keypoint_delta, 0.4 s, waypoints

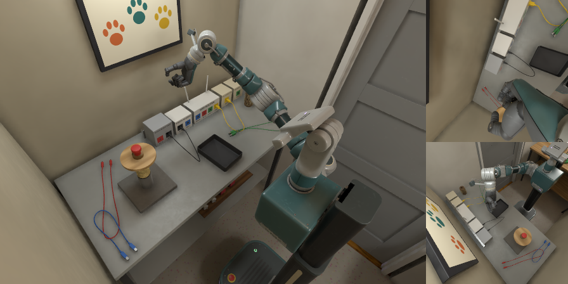R -177 533 852, -89 27 -37, 15 94 31, 14, tips 17 27 107, 17 67 108, 7 43 74, -10 40 66, -21 39 60. Base. Camera 961, 2 73 69, 100 -2 0

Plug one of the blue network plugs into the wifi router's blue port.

R492502497500505502499496499t499500501i500500500m500500500r500500500l500500499 B544576500
